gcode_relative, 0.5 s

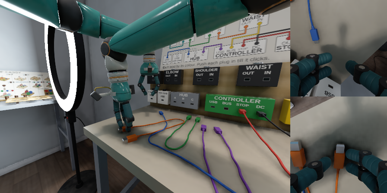R 442 219 21, 10 -6 -99, 57 82 1, 21, tips 0 -20 145, 12 19 147, -12 18 147. L 647 211 111, 11 3 -99, -34 94 -1, 20, tips 0 19 145, 12 -18 146, -12 -18 146. Base. Head 23 9. Camera 182 37 170, 91 39 -16, 39 -92 0

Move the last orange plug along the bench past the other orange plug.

T1 G91 G1 X0.0 Y-0.8 Z-4.5 A0.0 B0.0 C0.0 S12.4
T1 M100 (thumb) 0.0 5.4 -0.1
T1 M100 (index) 0.0 -5.3 -0.5
T1 M100 (middle) 0.0 -5.3 -0.1
T2 G91 G1 X0.0 Y0.0 Z0.0 A0.0 B0.0 C0.0 S19.7
